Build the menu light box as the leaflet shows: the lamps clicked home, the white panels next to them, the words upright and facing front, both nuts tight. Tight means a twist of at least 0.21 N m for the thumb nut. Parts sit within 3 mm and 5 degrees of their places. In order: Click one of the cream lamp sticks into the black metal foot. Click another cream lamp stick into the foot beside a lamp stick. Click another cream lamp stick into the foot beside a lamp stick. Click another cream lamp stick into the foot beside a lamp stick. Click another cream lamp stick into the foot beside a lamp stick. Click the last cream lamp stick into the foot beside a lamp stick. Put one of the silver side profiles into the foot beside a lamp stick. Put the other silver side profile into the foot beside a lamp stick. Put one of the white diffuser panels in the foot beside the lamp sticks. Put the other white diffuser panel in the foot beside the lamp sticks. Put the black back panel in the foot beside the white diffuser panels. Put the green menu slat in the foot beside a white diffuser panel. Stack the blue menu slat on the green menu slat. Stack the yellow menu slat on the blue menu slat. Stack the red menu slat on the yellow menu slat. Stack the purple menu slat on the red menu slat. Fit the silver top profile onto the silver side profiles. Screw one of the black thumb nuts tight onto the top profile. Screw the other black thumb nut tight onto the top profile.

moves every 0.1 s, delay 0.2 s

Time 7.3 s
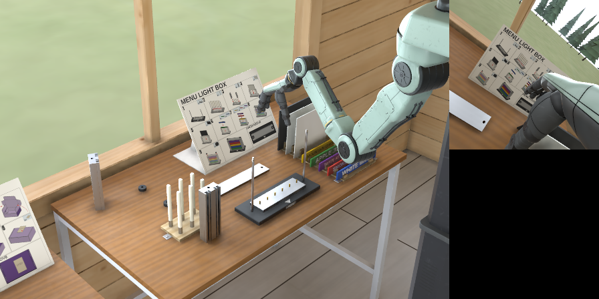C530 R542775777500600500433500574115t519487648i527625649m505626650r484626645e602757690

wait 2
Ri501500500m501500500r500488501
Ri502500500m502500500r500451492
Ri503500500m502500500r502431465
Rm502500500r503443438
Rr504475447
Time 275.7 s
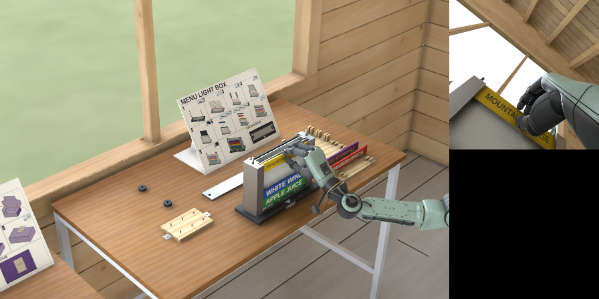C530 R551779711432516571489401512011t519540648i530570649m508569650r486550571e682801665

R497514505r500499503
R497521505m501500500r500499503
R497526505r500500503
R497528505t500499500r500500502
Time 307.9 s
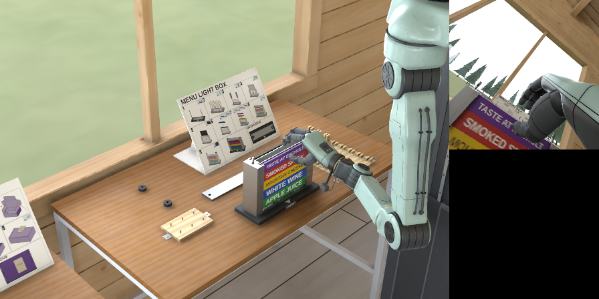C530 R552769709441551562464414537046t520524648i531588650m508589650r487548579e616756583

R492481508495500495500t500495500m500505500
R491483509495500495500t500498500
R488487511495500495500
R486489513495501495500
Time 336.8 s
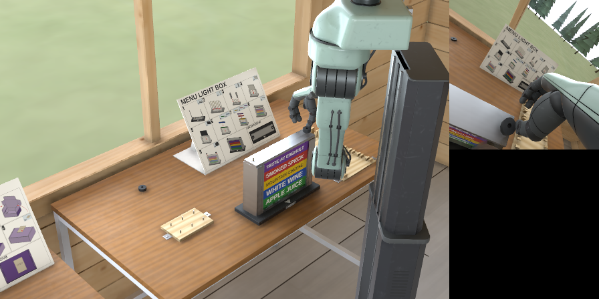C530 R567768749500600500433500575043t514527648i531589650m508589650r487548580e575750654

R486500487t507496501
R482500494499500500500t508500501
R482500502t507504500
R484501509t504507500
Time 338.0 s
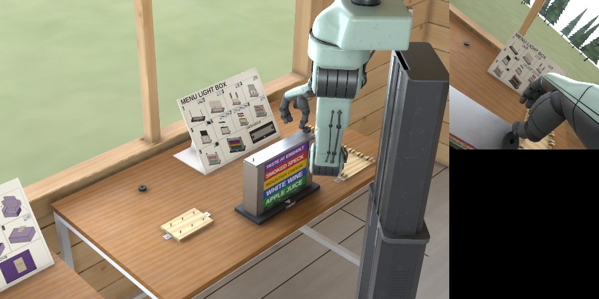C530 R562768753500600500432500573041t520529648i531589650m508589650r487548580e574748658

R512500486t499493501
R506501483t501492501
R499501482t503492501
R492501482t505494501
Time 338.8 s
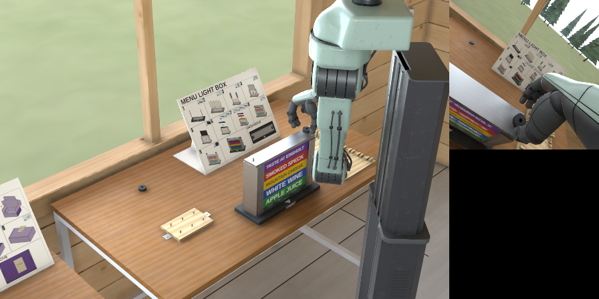C530 R564768744500600500432500573054t518516649i531589650m508589650r487548580e574752651

R488500513t501509499
R494500516t499509499
R502500516t497506499
R508500514t496503500
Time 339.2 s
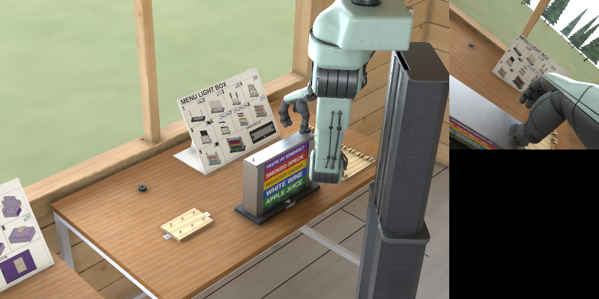C530 R557769747501600500432501573047t524523649i531589650m508589650r487548580e572750654

R512500510t496501500
R515500504t497499500
R516500497t498497500
R514500492t499496501
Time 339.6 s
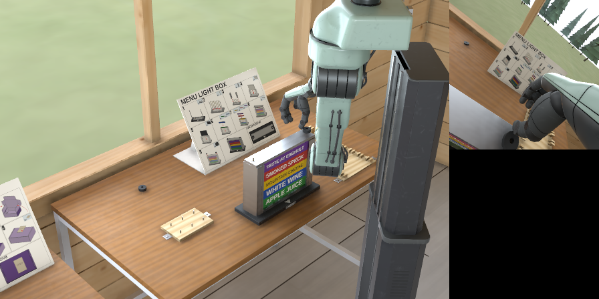C530 R561769753500600500432501573042t520528648i531589650m508589650r487548580e574748658

R511500487t500493501
R506501483t501492501
R499501481t503492501
R492500482t505493501
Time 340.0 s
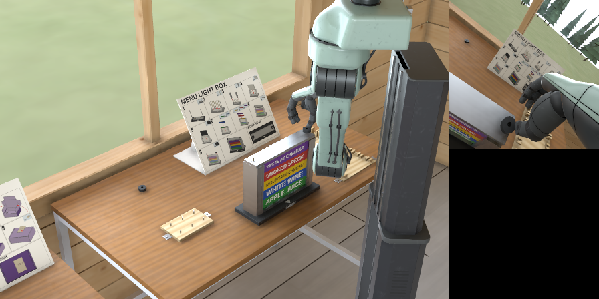C530 R567768750500600500432500573042t516528648i531589650m508589650r487548580e576750655

R485500487t507497501
R481501494t507501501
R481501501t506504500
R484500507t504507500
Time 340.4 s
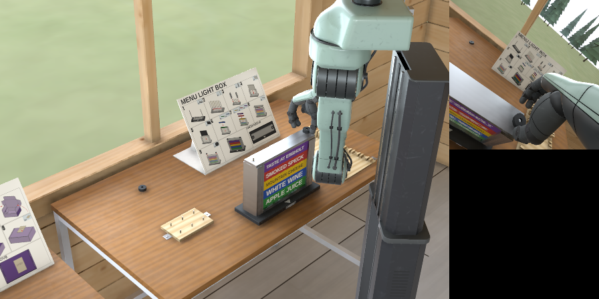C530 R564769744500600500432500573054t518516649i531589650m508589650r487548580e574752651

R488500513t501509499
R494500516t499507499
R502500516t497506499
R507500514t496503500
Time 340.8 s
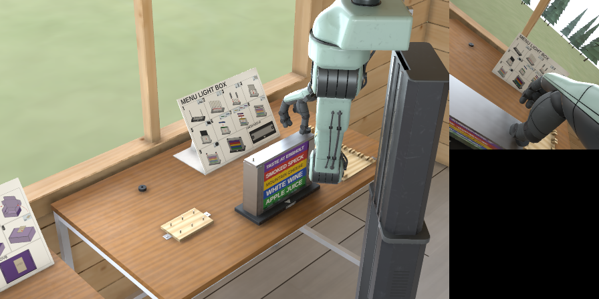C530 R557769747500600500432501573048t524523649i531589650m508589650r487548580e572750654

R513499510t495500500
R516500504t497498500
R516501498t498496500
R514500493t499494501
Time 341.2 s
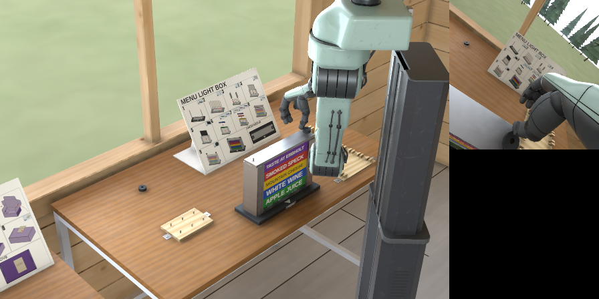C530 R561769753500600500432500573041t520529648i531589650m508589650r487548580e574748658

R509500493t500492501
Rt501491501
Rt502493501
Rt503494501
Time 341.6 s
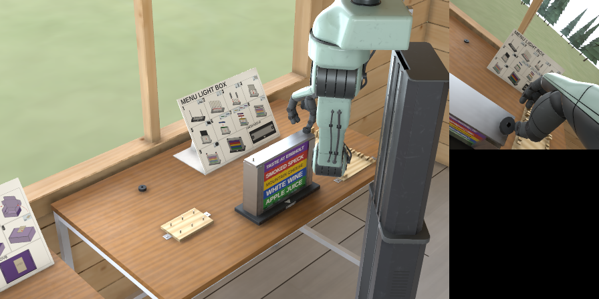C530 R566769752500600500432500573044t517526648i531589650m508589650r487548580e575748657

Rt504495501
hold
Rt504497500
Rt504498500
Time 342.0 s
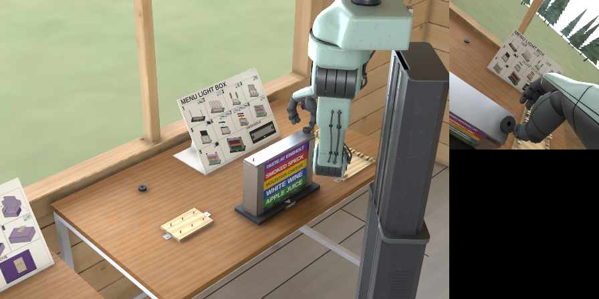C530 R566769752500600500431500573049t518522649i531589650m508589650r487548580e575748657

hold
R499500498t505499500
R500500493
R502500486t505500500
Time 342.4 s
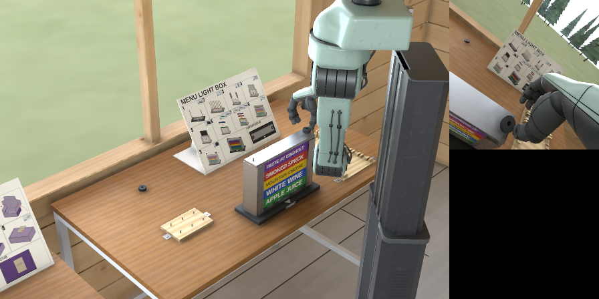C530 R566769752500600500431500573049t518522649i531589650m508589650r487548580e576748657

R499500482
R493501481
R486500486t507502500
R482500492t506504500
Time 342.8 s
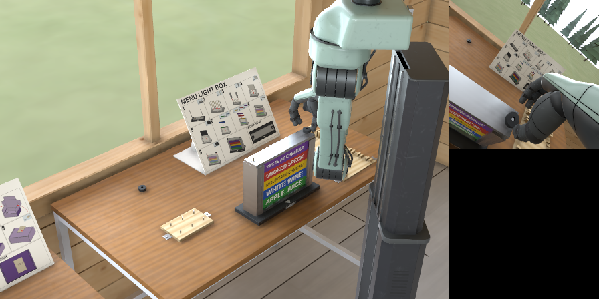C530 R567769747500600500431500573051t518520649i531589650m508589650r487548580e575751652

R482500500t504506500
R483501507t501507500
R488500512t499506500
R493500514t497505500
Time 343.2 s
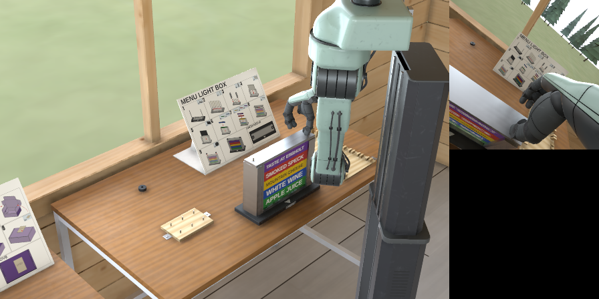C530 R560769744501600500432500573049t525521649i531589650m508589650r487548580e572751651

R500500515t496503500
R505500515t495501500
R511500511t496499500
R515500506
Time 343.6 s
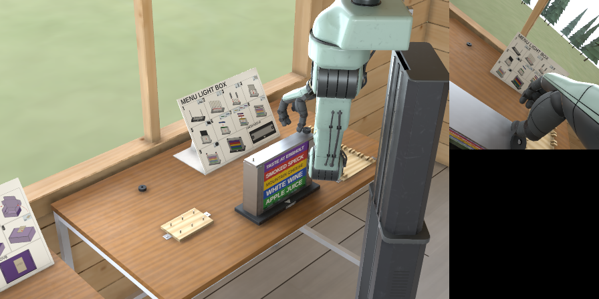C530 R558769751500600500432501573043t522527649i531589650m508589650r487548580e572749656

R516500499t498497500
R515499493t499495500
R512500488t499493500
R508501484t501492500
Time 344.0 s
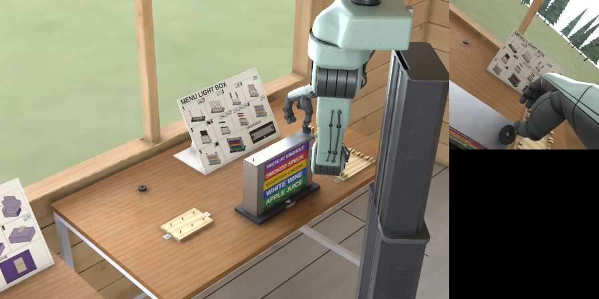C530 R564769753500600500432500573041t518530648i531589650m508589650r487548580e575748657

R502501481t502492500
R496500480t504494501
R488500484t506497501
R482500490t506501501
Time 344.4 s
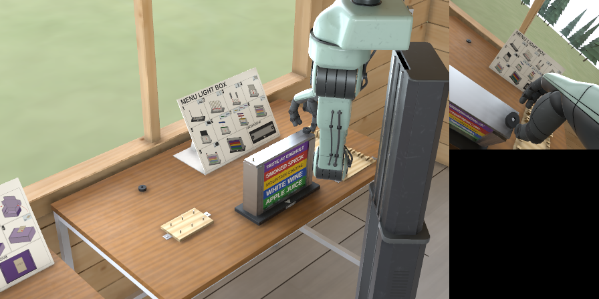C530 R567769747500600500431500573049t515521648i531589650m508589650r487548580e575751652

R481500499
R482500507t501504500
R487500512t499504500
R492500516t498504499
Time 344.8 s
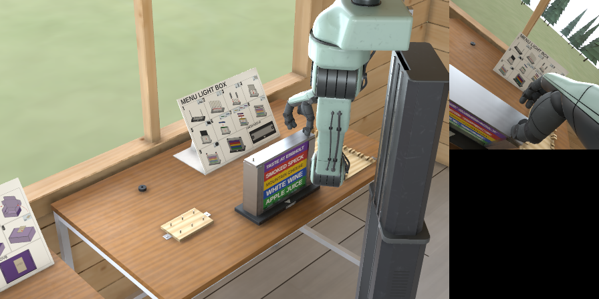C530 R560769744501600500432500573051t522519649i531589650m508589650r487548580e572752651

R499500518t497503499
R505500518t497502499
R512500513t497500500
R517500508t499499500
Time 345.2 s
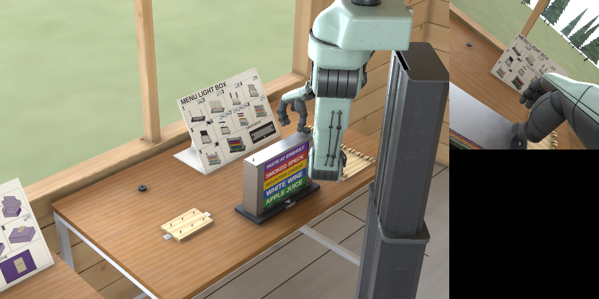C530 R557769751500600500432501573045t521525648i531589650m508589650r487548580e572749657

R518500500
R517499493
R513500487t501498501
R509500483t501496501
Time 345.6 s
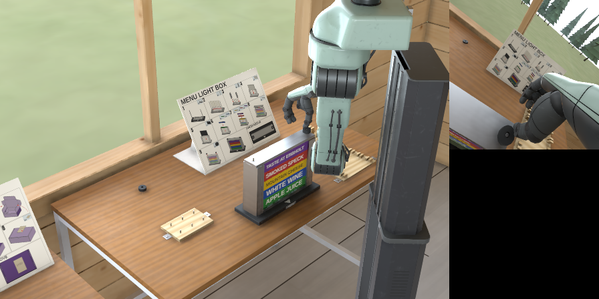C530 R564769753500600500432500573044t519527648i531589650m508589650r487548580e575748658

R502500481t502495501
R496501480t504495501
R498500482
R504500485t506500500
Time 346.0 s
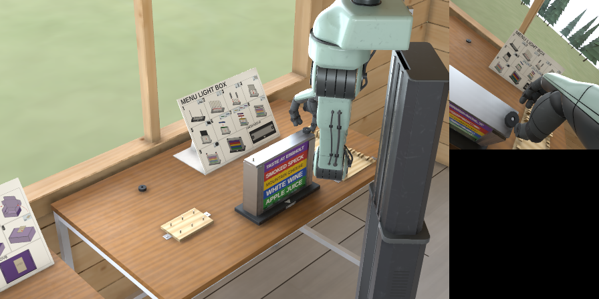C530 R567769747500600500431500573048t516522649i531589650m508589650r487548580e575751652

R506500492t501502500
R503501497t499502500
hold
hold
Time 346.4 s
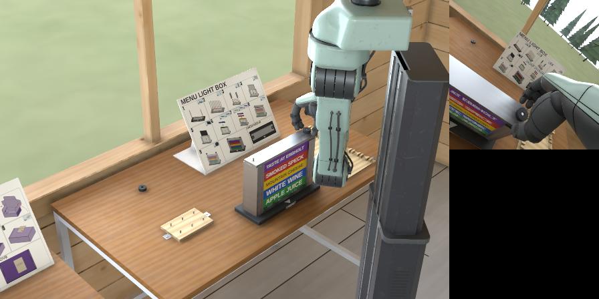C530 R568769742500600500432500573048t521522649i531589650m508589650r487548580e575752649

R499499500t499502500m500498500
R499498500t500505500i500496501m500495500
R500499500t500506500m500494500
Rt500506500i500495500m500494500
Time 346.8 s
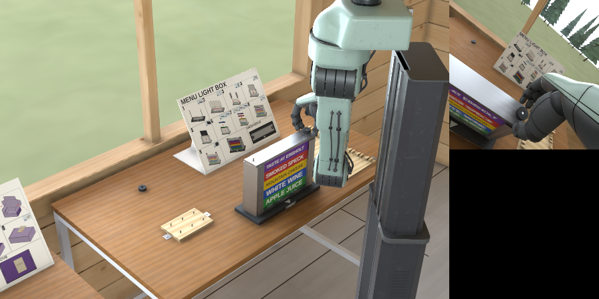C530 R568769742500600500432500573046t520524649i531589650m508588650r487548580e575752649

R500501500500500501500t500505500i500494500m500494500
Rt500505500i500493500m500494500
R500500500t500505500i500494500m500494500
Rt500506500i500493500m500494500
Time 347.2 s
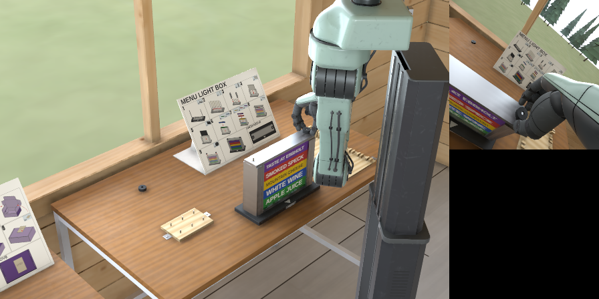C530 R568769742500600500432500573031t520531649i531582650m508580650r487548580e576752649

Rt500505499i500493499m500499499
Rt499500499i500493499m500500499
Rt500509498i500496499m500494498
Rt501522494i498491497m499488496r500500497
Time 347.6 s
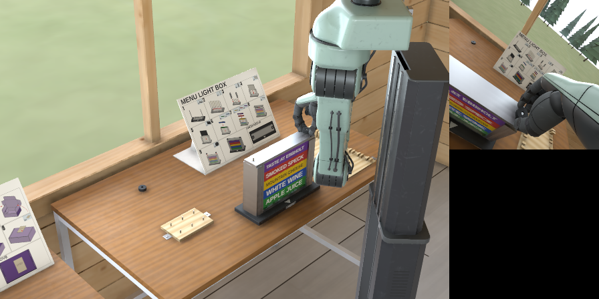C530 R568769742499600500432500573023t520534649i531575650m508577650r487548580e576752649

Rt502528491i498488496m499486495r500500496
hold
Rt502527491i498488496m500487495r500500497
Ri497487495r500500497
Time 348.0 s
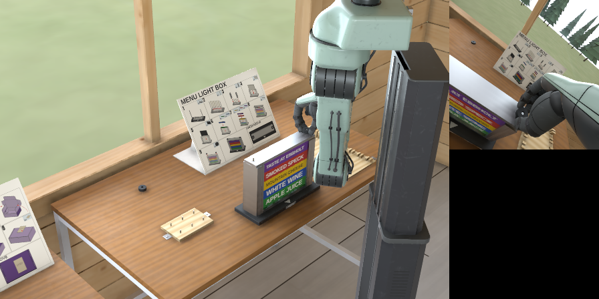C530 R568769742499600500432500573019t520536649i531573650m507575650r487548576e576752649

Rt503528490m500486494r500500497
Rt503529490r500501497
Ri498486495r500501497
Rt503530489r500501497
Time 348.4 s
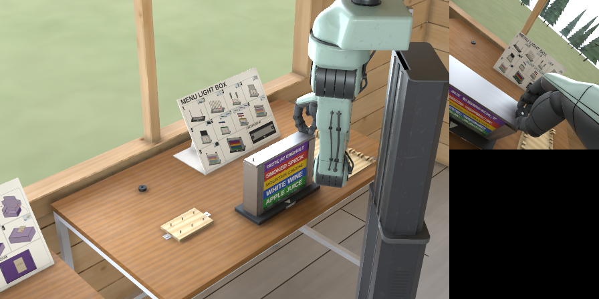C530 R568769742499600500432500573019t520536649i531573650m508574650r487549573e576752649

Rt503531489m499485494r500501497
R500499500500501500500i497485495
R500499500500507500500t503532488r500501498
R500500500500514500500m500485493r500502499
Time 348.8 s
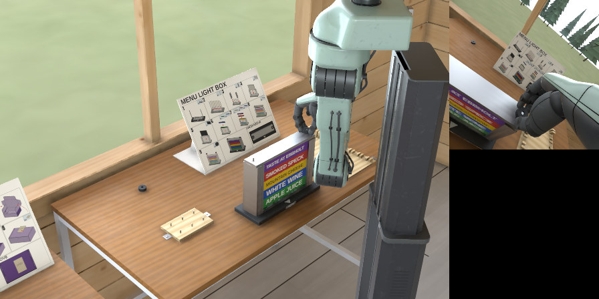C530 R568769742500600500432500573018t520537649i531573650m507574650r487550569e576752649

R500500500501517500500t503533487i497484494m500484493
R500499500501517499500t503534487
R499499500500517499500i497483494
R499500501500517500500t504535485i496483493m499483492
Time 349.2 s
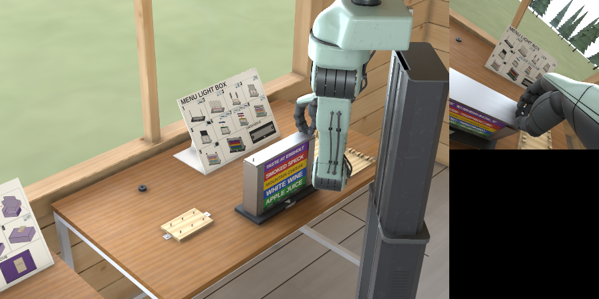C530 R568769742499600501448499586018t520537649i532573650m508574650r487552568e573754644

R500500500500517500500
R500499500500517500500
R500499501500517500500
R500499501500517500500
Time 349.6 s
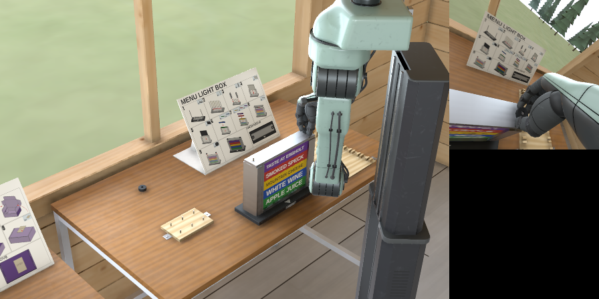C530 R568769741500600500472500596018t520537648i531574650m507574650r487552568e571756640

R500499501500517499500
R500499501500516499500
R500499501500510500500
hold
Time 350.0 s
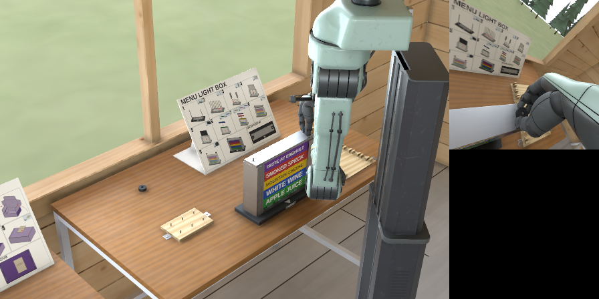C530 R568769742500600500501500600018t520537648i530573650m507574650r487552568e568756638

hold
R500499500500507500500
R500499501500514500500
R500499501500516499500
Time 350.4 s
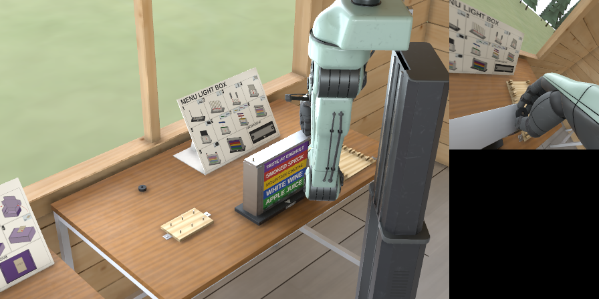C530 R568769742499600500508500600018t520537648i530574650m507574650r487552568e568756637

R500499500500516499500
R500499501500517500500
R501499501500515500500
R500499500500509500500
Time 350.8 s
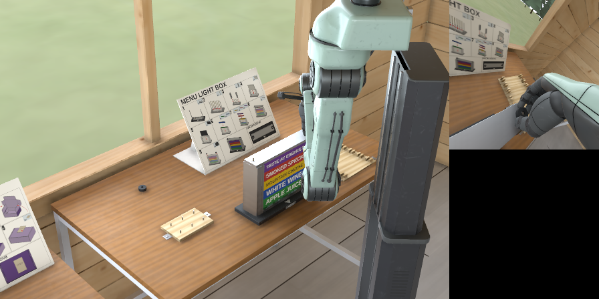C530 R568769742500600500530500595018t520537648i530574650m507574650r487552568e565756638

hold
hold
R501499500500507500500
R501499501500514500500
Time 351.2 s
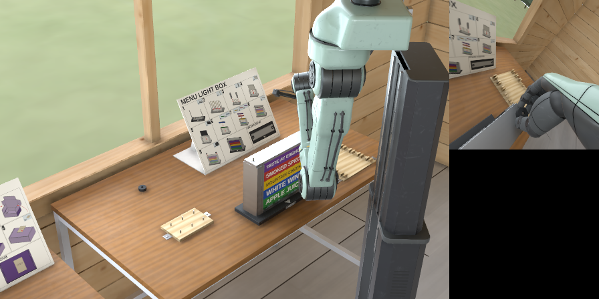C530 R568769742500600500541500591018t520537648i530573650m507574650r487552568e565756638

R500499501500517500500
R500499500500517500500
R501499500500517500500
R501499501500515500500
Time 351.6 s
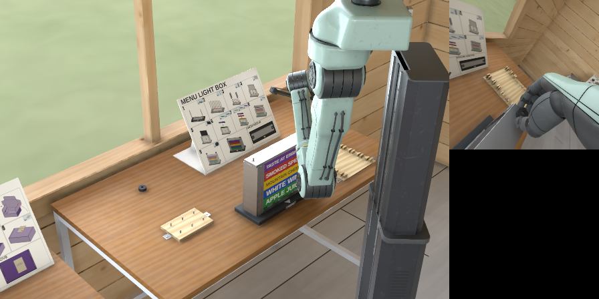C530 R568769742500600501561500579018t519537648i530573650m507574650r487552568e563755641

R500499500499509499500
hold
R501499500500501500500
hold
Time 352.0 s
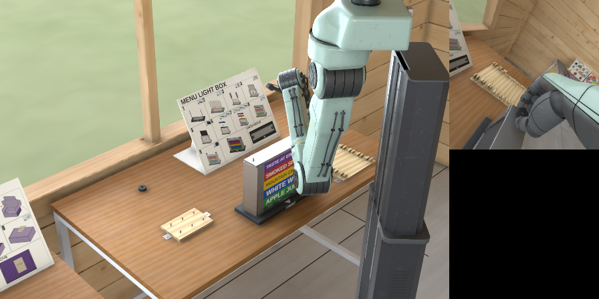C530 R568769742501600500572499570018t519537648i530573650m507574650r487552568e561755643

hold
R501499500500506500500
R501499500500513500500
R501499500500516500500
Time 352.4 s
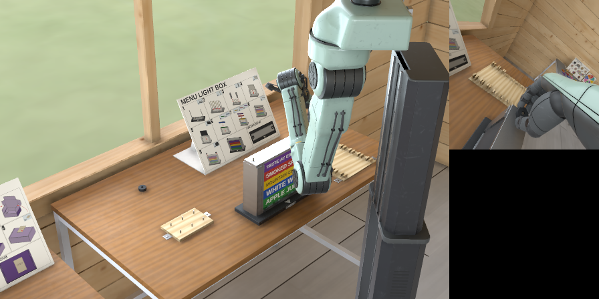C530 R568769742500600501573499568018t519537648i530573650m507574650r487552568e561754644

R501499500500516500500
R501498500499516500500
R501498500499515500500
R501499500500510500500
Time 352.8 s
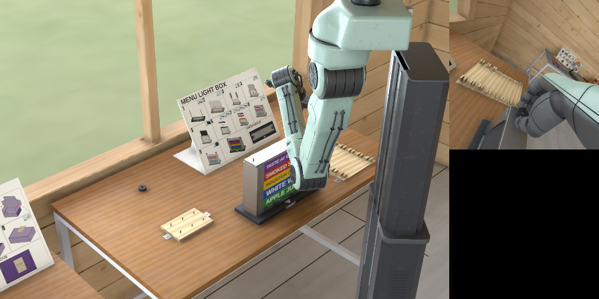C530 R568769742500600501587499550018t519537648i530573650m507574650r487552568e558752649

hold
hold
R501498500t503527491i498486496m500487495
R501497500t501509498i499495499m500496499
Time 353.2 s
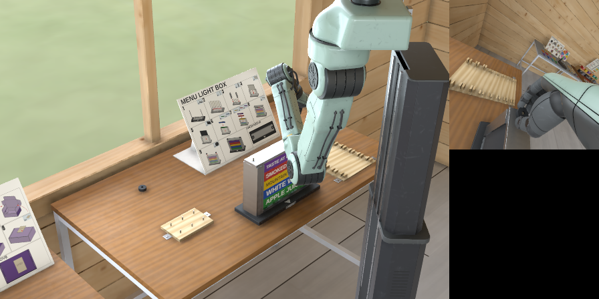C530 R568769742500600500592499539018t519537648i530573650m507574650r487552568e558751651

Rt500499500i500501500m500501500
hold
Ri500501499
Rt500501500i500501500m500501500
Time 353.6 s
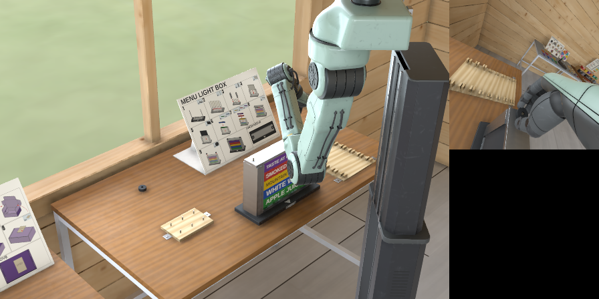C530 R568769742500600500592500539022t519534649i531574650m507575650r487552568e558751651

Rt500499500i500503500m500503500
R500500500500497500500t500495499i499507500m500507499r500498503
R500500500500481500500t501494499i500507500m501506499r500497507
R500501499500465500500t501497500i500504500r500497508
